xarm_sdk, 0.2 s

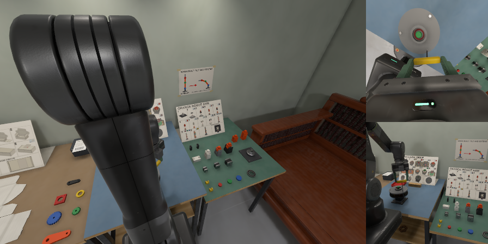R 344 -46 203, 1 0 -100, 64 -77 0, 71. Base. Camera -87 -29 740, 77 -27 -58, -33 -94 0
arm.set_servo_cartesian([343.9, -45.6, 203.1, 179.9, -0.4, 39.8])
arm.set_gripper_position(547)
base.move(0.0, 0.0, 0.0)

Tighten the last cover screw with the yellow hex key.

arm.set_servo_cartesian([344.0, -45.6, 206.9, 179.8, 0.1, 66.8])
arm.set_gripper_position(472)
base.move(0.0, -0.1, 0.0)
